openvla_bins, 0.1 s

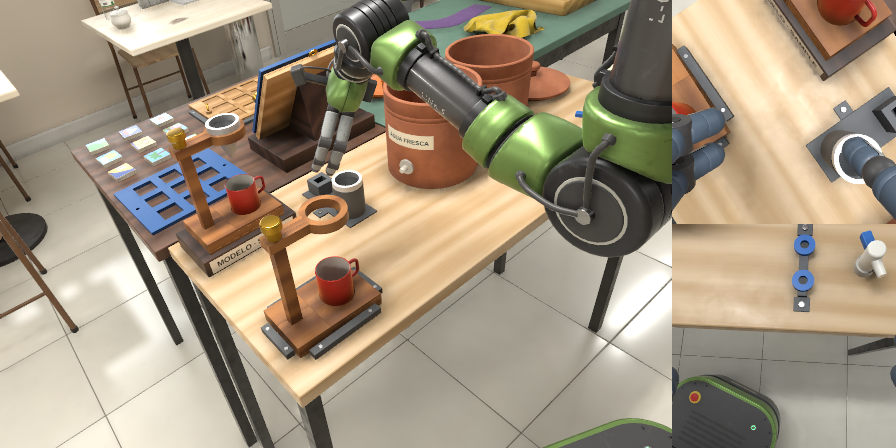R 560 -224 898, -26 49 84, 68 -52 51, 126, tips 0 -75 146, 12 74 147, -12 74 147. L -16 -119 835, -28 75 60, 2 -62 79, 71, tips 0 45 145, 12 -44 146, -12 -44 146. Camera 628, -12 -77 -63

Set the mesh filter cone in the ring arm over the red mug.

128 128 128 128 128 128 255 128 128 128 128 128 128 128 128 128 133 127 145 127 133 122 144 128 128 128 128 128 128 128 128 128
